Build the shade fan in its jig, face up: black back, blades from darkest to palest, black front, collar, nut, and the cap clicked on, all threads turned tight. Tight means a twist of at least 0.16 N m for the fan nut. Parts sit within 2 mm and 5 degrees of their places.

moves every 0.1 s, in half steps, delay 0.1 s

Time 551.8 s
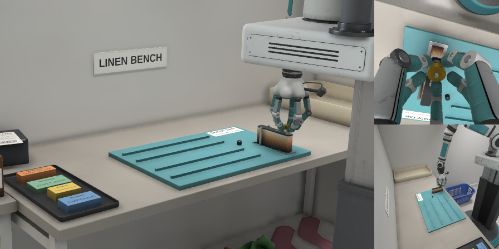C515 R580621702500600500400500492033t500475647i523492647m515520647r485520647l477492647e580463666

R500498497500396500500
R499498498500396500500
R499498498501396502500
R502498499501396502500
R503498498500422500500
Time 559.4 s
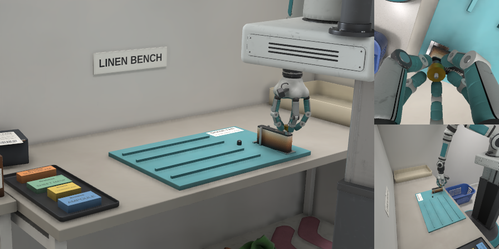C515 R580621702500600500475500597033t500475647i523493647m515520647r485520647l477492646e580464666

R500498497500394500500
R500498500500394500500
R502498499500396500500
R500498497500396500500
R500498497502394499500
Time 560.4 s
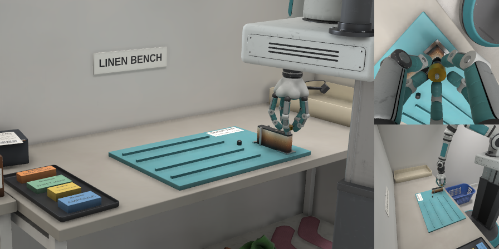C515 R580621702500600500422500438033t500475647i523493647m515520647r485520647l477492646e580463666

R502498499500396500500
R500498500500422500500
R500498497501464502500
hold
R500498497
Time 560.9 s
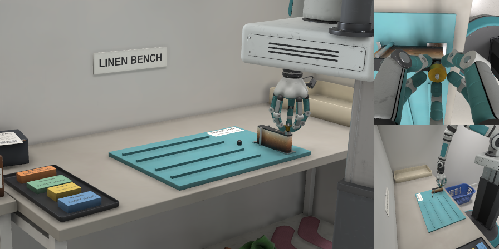C515 R580621702499600500476500403033t500475647i523493647m515520647r485520647l477492646e581464666

Rt500501500i499500500m499500500r501499500
Rt500505500i495501500m497497500r503496500l503501501
Rt500506500i494502500m497496500r504495500
Rt500506499i494502499m497495499r504495499l504502500
Rt500506499i498501499m497495499r504495499l506502499
Rt500501500m500499500r501499499l506502500
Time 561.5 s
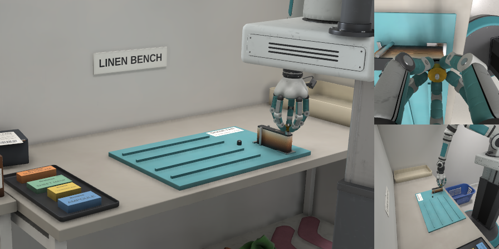C515 R580621702499600500475500403024t500481647i519493648m512517647r488517647l480493647e581464666

Rt500501499i497501498m499499499r502498498l501501499
Rt500504497i491503496m496495497r505494496l505502497
Rt500507496i489504495m494492495r506491495l507502495
Rt500505498i491503497m495494497r505493497l506502497
Rt500505498m496494497
R500498497500528500500i492503496r506493496
R500498497500570500500l507502497
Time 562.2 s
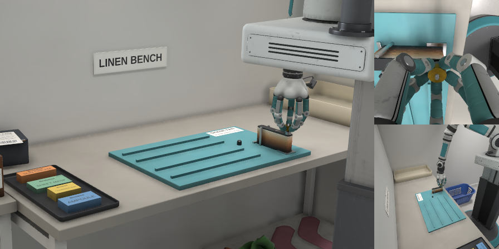C515 R580621702499600500473500404023t500482647i518493648m512516647r488516647l482494647e581464666

R500498497499598498500i492504495m495494496
R500498497499604498500t500506497i491505495l508501496
R500498497500606500500t500507497i490505495m494492495r507491495l509502495
R500498497500606500500
R500498497500606500500
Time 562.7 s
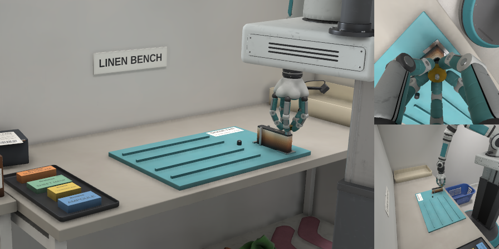C515 R580621702500600500407500463022t500482646i519493647m512516646r489516647l482494646e581464666

R499498498500606500500l508501496
R500498500500606500500
R500498500500604500500
R500498497500604500500
R500498497500606500500
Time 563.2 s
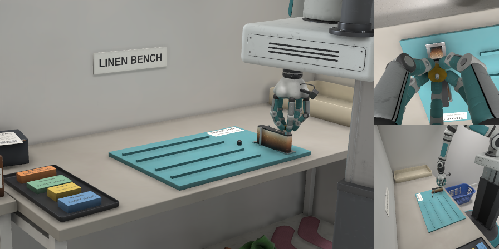C515 R580621702500600500418500557022t500482647i519493647m512515646r489515647l482494646e581464666

R499498498500606500500
R499498498500606500500
R500498500500606500500
R502498499498606501500
R502496499498606501500
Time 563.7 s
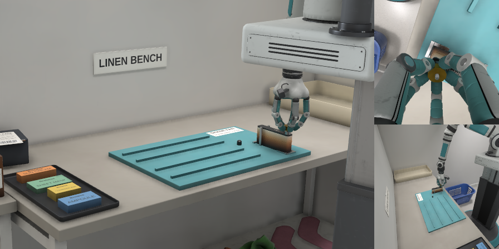C515 R580622702500600500503500600022t500482647i519493647m512515646r489515647l482494646e581464666

R500498497500606500500
R499498498500606500500
R499496498500606500500
R502498499500606500500i490506495m494493496
R500498497500604500500
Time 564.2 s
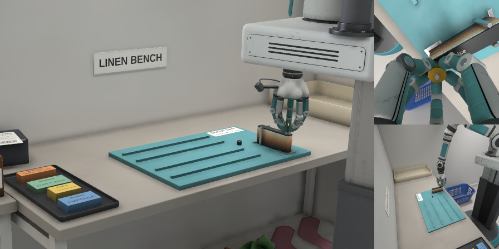C515 R580621702499600500586501551022t500482647i519493647m512516646r489515647l482494646e581464666

R500498497500604500500
R500498497500606500500
R500496497500606500500
R500496497500606500500
R500498497500606500500
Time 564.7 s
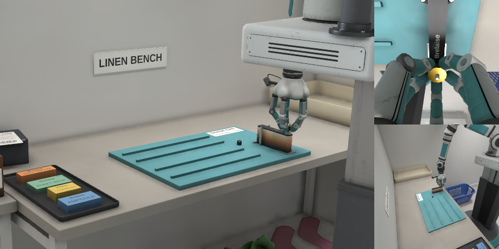C515 R580621702499600500594501465022t500482647i519494647m512516647r489515647l482494646e581464666

R500498497500606500500
R500496497500606500500
R500496497500592500500
R502496499500552500500
R502496499500516500500
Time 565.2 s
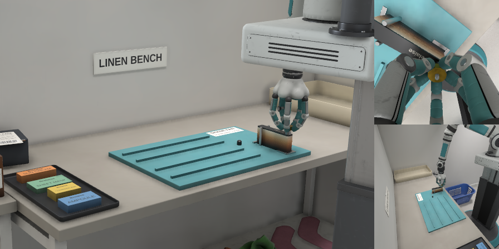C515 R580622702499600500521500402022t500482647i519494647m512516647r489515647l482494646e581464666

R500498497500502500500
hold
Rt500505498i493504497m496495497r505495497l505500498
R500498497t500501499i498501499m499499499r501499499l501500499
R500500497t500499500i501500500m500501500r500501500l499500500
Rm501501500
R500498497500488500500t500499500i501500500r500501500l499500500
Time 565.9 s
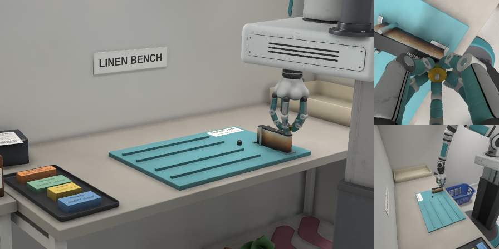C515 R580622702500600500518500402024t500481647i519493648m512517647r488516647l481494647e580464666

R500498497500448500500t500499500i501500500m501501500r499501500l499499500
R502498499500412500500t500496500i504499500m502503500r498503500l497499500
R502498499500400500500t500494499i504499499r497504499l496499500
R500498497501398502500t500495499i503499499m502503500r498503499l497499500
R500498497501396502500t500498500m501501500r499501499
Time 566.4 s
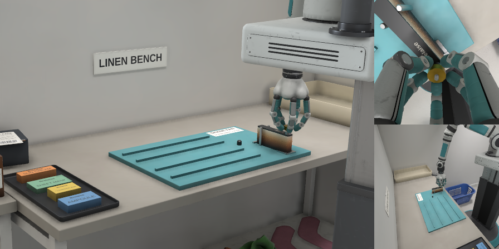C515 R580622702500600500574500433032t500476647i523493647m514520647r486520647l478493646e581464666

R500498497500396500500
R500498497500396500500
R500498497501396502500t500501500r501500500
R502498499501398502500
R502498499502398499500
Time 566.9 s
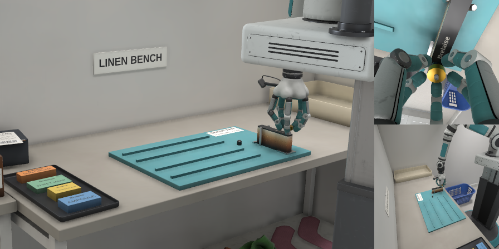C515 R580622702499600500597501524034t500475647i524492647m515520647r485520646l477492647e581464666

R500498497502396499500
R500498497500396500500
R500498497500396500500
R500498497500396500500
R499498498500396500500
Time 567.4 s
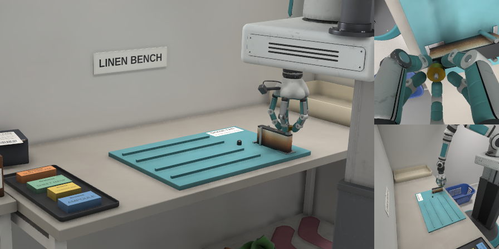C515 R580622702500600500535500594034t500476647i524492647m515520647r486520646l477492647e580464666

R499498498501398502500
R500498497501398502500
R502498499500396500500
R502498499500396500500
R500498497500396500500
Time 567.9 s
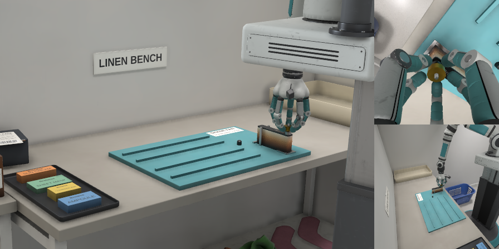C515 R580622702499600500450500587034t500476647i524492647m515520647r486520646l477492647e581464666

R500498497502396499500
R500498497502396499500
R500498497500398500500
R500498497501398502500
R500498497501396502500
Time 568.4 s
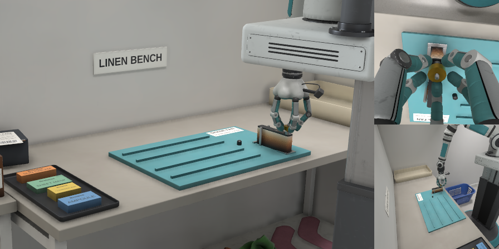C515 R580622702500600500400500498034t500476647i524492647m515520647r486520646l477492647e581464666

R500498497500396500500
R500498500500396500500
R500498497500396500500
R500498497503398500500
R500498497503410500500
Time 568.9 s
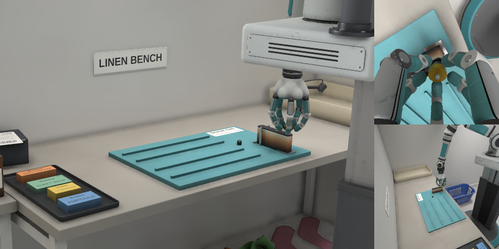C515 R580622702500600500438499421034t500476647i524492647m515520647r486520646l477492647e580464666

R500498497500448500500
Ri499500500
hold
hold
Rt500503500i498501500m498498500r501498500l502501500
Rt500505500i495502500m497496500r502496500l505502500
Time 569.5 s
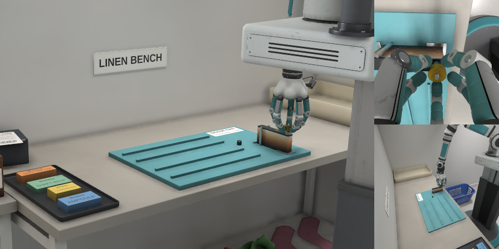C515 R580622702500600500476500403034t500476647i523492647m515520647r486520646l477492647e580464666

Rt500505500m497496500
Rt500505500i495502500m497495500r503496500l505501500
Rt500501500i495502500m497495500r503496500l505501500
Ri499500500m500499500r502498500l505502500
Rt500504498i495501497m497495497r502497498l504501498
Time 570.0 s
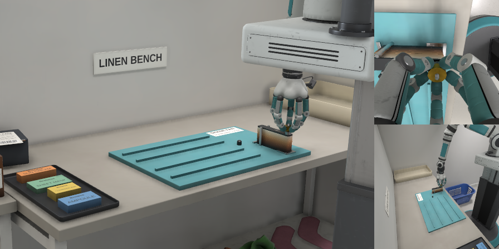C515 R580622702500600500476500403025t500480647i519494648m512517648r488517647l481494647e580464666

Rt500508496i491503494m494492494r505493495l508503495
Rt500507497i492503495m494493495r504494496l507502495
Ri493503496m495494496r503495497l506502496
R502498499500512500500i493502497m496494497
R500498497500552500500
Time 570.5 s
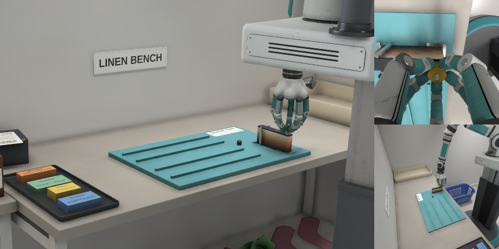C515 R580622702500600500475500403023t500481647i518494646m512516647r489516646l482494646e580464666

R500498497500588500500
R500498497500602500500
R500498497500606500500t500507497i491503496m495492495r504493496l508503496
R500498497500606500500m494491495r505492496l509503496
R500498497500606500500
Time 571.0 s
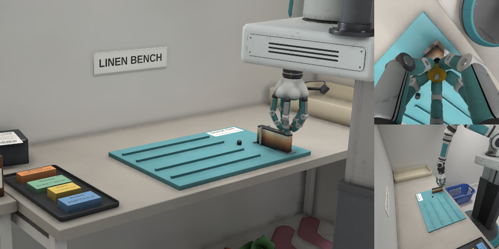C515 R580622702500600500407500464023t500481647i518494647m512516647r489516646l482494646e581464666

R500498497500606500500i491504495
R500498497500604500500
R499498498500604500500
R499498498500606500500
R500498500500606500500
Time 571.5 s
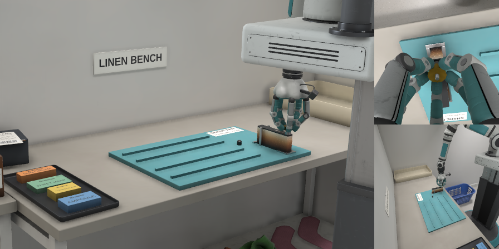C515 R580622702500600500413500549023t500481647i518494647m512516647r489516646l483494646e580464666

R500498500498606501500
R502496499498606501500
R500496497500606500500
R500498497500604500500
R500498497500604500500
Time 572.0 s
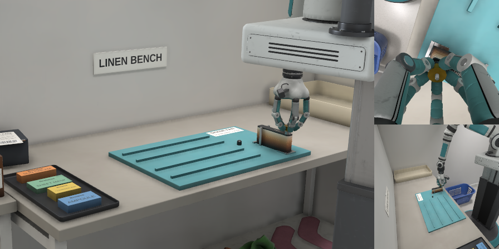C515 R580622702500600500504500600023t500481647i518494647m512516647r489516646l483494647e581464666

R500498497500606500500
R500496497500606500500
R500496497500606500500
R500498497500604500500
R500498497500604500500
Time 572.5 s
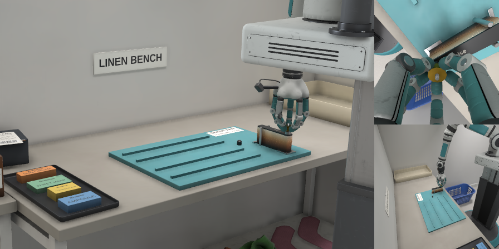C515 R580622702500600500586501551023t500481647i518494647m512516647r489516646l483494647e581464666

R502496499500606500500
R502496499500606500500
R500496497500606500500
R500498497500606500500t500508496m495491495r504492495l509502495
R500498497500604500500
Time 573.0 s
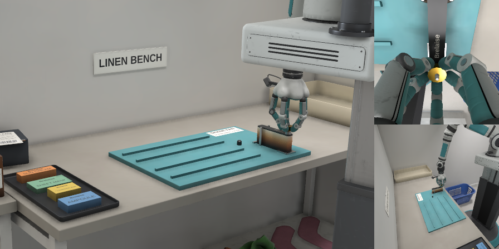C515 R580622702499600500590501456023t500481647i518494647m512516647r489516646l483494647e581464666

R500496497500604500500
R500496497500606500500
R500496497500604500500
R500496497500570500500
R500496497500528500500
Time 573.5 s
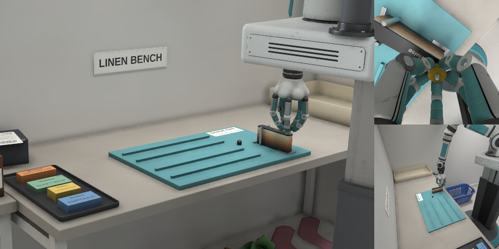C515 R580622702499600500523500403023t500481647i518494647m512516647r489516646l483494646e581464666

Rt500506497i493503497m497493497r502495498l505502497
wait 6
R502498496t500504498i496502498m498496498r501496498l504501498
R502500496t500501500i499500500m500499500r500499500l501500500
R500498497t500499500i501500500m500501500r500501500l499500500
R500496497500492500500i501500500m501501500r500501500
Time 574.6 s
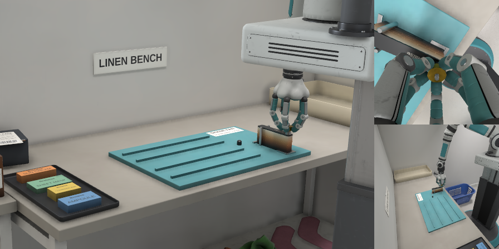C515 R580622702499600500521500402024t500480647i518494647m512516647r488516647l482494647e581464666

R500498497500458500500t500499500i501500500r499501500l499500500
R500498497500420500500i501500500m501501500r499501500l499500500
R500498497500402500500t500496500i504499500m503503500r497503500l496499500
R500498497500398500500m502503500r498502500l496499499
R502498499501398502500
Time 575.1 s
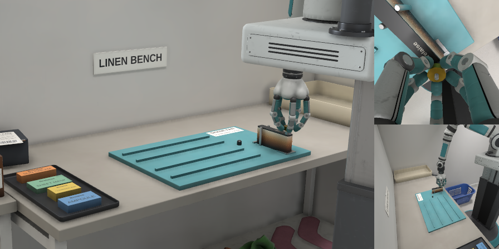C515 R580622702499600500565500424028t500478647i521494647m513518647r487518647l480493647e581464666

R502498499501398502500r500501500l499500500
R500498497500398500500t500500499i501499499m500500499
R500498497502398499500i500500499
R500498497501398502500
R500498497501398502500
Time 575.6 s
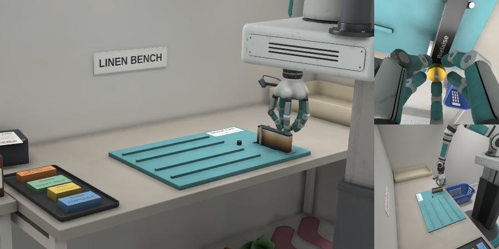C515 R580622702500600500598500520033t500475646i523493646m515520646r486520647l477493647e581464666

R502498499500398500500
R500498497500398500500
R499498498500398500500
R500498497500398500500
R500498497500398500500
